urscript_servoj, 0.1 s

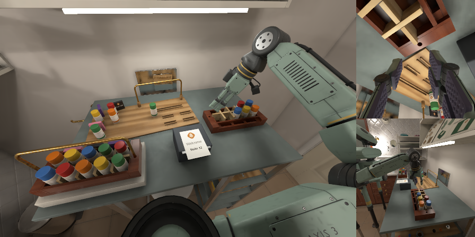R joints 92 105 -67 96 126 -95 -45, 631 -233 120, 19 34 -92, -86 51 1, 39. Torso joints 618. Base. Head -8 43. Camera 238 -11 420, 72 -10 -68, -13 -99 0
servoj([1.5995, 1.8359, -1.1735, 1.6694, 2.1999, -1.6511, -0.7847])
rq_move(172)
set_torso([0.618])
set_base([0.000, 0.000, 0.0000])
set_head([-0.1345, 0.7517])

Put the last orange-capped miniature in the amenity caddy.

servoj([1.5718, 1.8829, -1.1747, 1.7741, 2.2222, -1.5694, -0.6130])
set_torso([0.619])
